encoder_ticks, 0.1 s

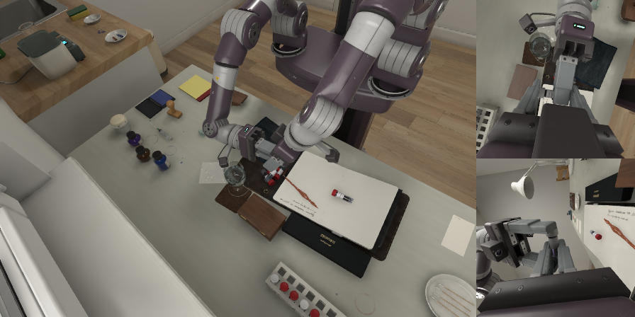R joints -8 41 42 63 -90 -90 -60, 474 96 172, -13 99 0, 6 1 -100, 15. L joints 0 15 27 85 34 53 -103, 486 88 181, 6 -44 -89, -99 -13 -1, 58. Torso joints 601. Camera 803 354 768, -35 -47 -81, -67 73 -14
1955,2514,2527,2766,1029,1029,1368,15,2045,2222,2359,3019,2432,2650,870,58,601

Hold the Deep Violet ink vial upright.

1956,2514,2527,2765,1029,1027,1364,0,2045,2224,2357,3017,2430,2654,872,53,601
